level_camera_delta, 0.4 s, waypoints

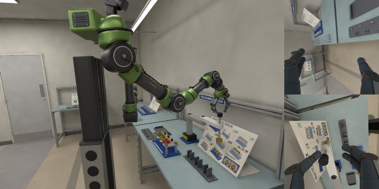R 505 289 946, -2 100 -1, -99 -2 -12, 51, tips 0 -35 145, 12 33 146, -12 34 146. L -87 350 1480, 3 58 81, -2 82 -58, 126, tips 0 75 145, 12 -74 147, -12 -74 147. Base. Camera 1522, -1 16 99, 100 6 0

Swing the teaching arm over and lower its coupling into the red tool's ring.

R536512544501486499500t500500500i500501500m500500500 L500500500 B500500500
